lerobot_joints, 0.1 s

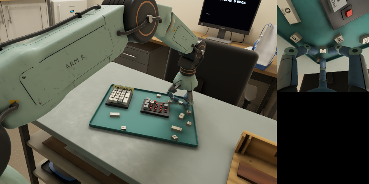R joints 102 67 52 12 54 -64, -190 -708 11, -4 -17 -98, 72 -69 9, 30, tips 0 -23 133, 20 12 132, -20 11 133. Torso joints 191. Base. Camera -318 62 468, 35 -79 -50, -88 -46 12
{"j1.pos": 101.9, "j2.pos": 67.0, "j3.pos": 52.1, "j4.pos": 12.3, "j5.pos": 53.6, "j6.pos": -63.7, "grip.pos": 21, "thumb_x.pos": 0.0, "thumb_y.pos": -22.8, "thumb_z.pos": 132.7, "index_x.pos": 19.7, "index_y.pos": 11.6, "index_z.pos": 132.4, "middle_x.pos": -19.7, "middle_y.pos": 11.0, "middle_z.pos": 132.5, "t1.pos": 191.1, "forward.pos": 0.0, "left.pos": 0.0, "turn_left.pos": 0.0}

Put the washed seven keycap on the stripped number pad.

{"j1.pos": 101.9, "j2.pos": 67.0, "j3.pos": 52.1, "j4.pos": 12.4, "j5.pos": 53.6, "j6.pos": -63.7, "grip.pos": 17, "thumb_x.pos": 0.0, "thumb_y.pos": -17.8, "thumb_z.pos": 132.7, "index_x.pos": 14.7, "index_y.pos": 8.6, "index_z.pos": 132.4, "middle_x.pos": -15.7, "middle_y.pos": 9.1, "middle_z.pos": 132.5, "t1.pos": 191.1, "forward.pos": 0.1, "left.pos": -0.1, "turn_left.pos": 0.0}
